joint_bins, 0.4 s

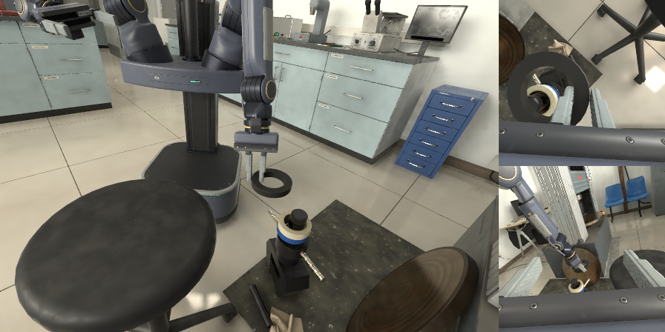R joints 23 27 -7 132 81 73 26, 392 -130 868, 44 90 -7, 87 -44 -21, 110. L joints -2 63 -27 101 133 5 30, 511 298 553, 32 6 -95, -12 -99 -11, 22. Torso joints 366. Camera 1002 274 900, -84 1 -54, -4 100 8

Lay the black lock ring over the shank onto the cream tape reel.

128 128 128 128 128 128 128 255 161 162 115 110 135 161 119 0 128
